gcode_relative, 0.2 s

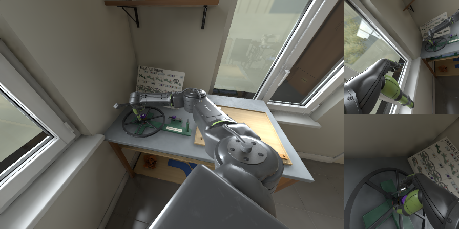R 633 -337 86, -1 -2 -100, 88 -47 -1, 50, tips 15 14 124, 24 79 125, 6 80 125, -10 40 66, -22 39 59. L 207 272 499, 23 -11 -97, -87 43 -26, 96, tips 15 12 123, 21 -106 124, 4 -106 125, -13 -107 122, -28 -104 102. Base. Head -48 42. Camera 78 -61 617, 50 -55 -67, -74 -67 0

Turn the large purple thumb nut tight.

T1 G91 G1 X-18.7 Y2.5 Z0.4 A0.0 B0.0 C0.0 S49.3
T2 G91 G1 X-0.2 Y0.4 Z0.0
